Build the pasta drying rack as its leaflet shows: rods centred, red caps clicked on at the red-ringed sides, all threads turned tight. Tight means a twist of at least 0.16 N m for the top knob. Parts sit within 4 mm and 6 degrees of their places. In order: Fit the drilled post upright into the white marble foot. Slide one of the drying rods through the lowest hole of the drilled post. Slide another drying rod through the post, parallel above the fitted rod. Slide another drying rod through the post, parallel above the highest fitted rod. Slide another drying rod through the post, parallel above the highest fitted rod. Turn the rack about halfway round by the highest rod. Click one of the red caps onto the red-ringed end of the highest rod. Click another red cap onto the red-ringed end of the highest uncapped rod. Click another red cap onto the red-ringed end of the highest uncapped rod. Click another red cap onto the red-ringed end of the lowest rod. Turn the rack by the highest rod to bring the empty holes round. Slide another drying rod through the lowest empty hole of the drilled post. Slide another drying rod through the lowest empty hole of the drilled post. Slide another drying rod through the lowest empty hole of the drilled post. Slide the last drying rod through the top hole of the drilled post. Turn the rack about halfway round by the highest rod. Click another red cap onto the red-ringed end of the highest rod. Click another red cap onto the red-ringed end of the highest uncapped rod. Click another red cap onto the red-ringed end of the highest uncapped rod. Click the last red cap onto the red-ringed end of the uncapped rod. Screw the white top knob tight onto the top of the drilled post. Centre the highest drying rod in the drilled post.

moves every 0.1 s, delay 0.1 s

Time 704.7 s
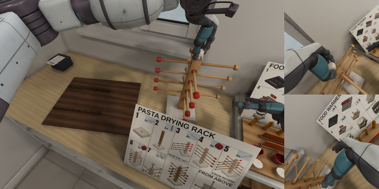C548 R607610339435538566575545547119t522487652i530630654m506630655e666554189 L556572373502600500442501418033t522469653i534415655m509415655e424536351 E517548

L502500498500444501500t499496500i500505500m500504500e555485505
L502500498501440502500t499494500i500506500m500505500
L503499499501441502500i500501500m500505500e567490500
L504501498500447502500t500499500i499502500m500501500e557473496
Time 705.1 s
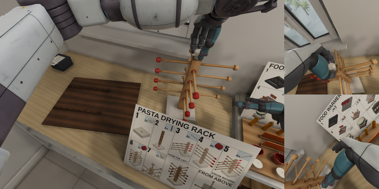C548 R607611339436538566575545547119t522487652i530630654m506630655e666554189 L556572373503600501517500401027t521466654i534419655m509418655e442532352 E517548

L502501499500454502500t502496499i499503499m500502499e548445490
L500500500501481502500t502492498i499506499m500504498e521444490
L498498500501520501500t502489497i499506498m500505498
L496498500500550501500e450486500
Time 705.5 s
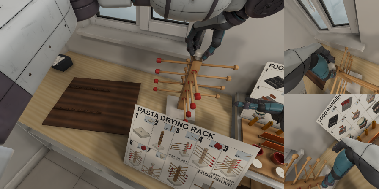C548 R607611340435538566575546547119t522487652i530630654m506630655e665555189 L557573373501600502557501418026t522465653i534419655m509418655e459517350 E517548

L494498501500561500500t500489497i499507498m500506498e434499501
L496497502500561499500e433505499
L498497501500559498500e436513497
L500497501500555498500
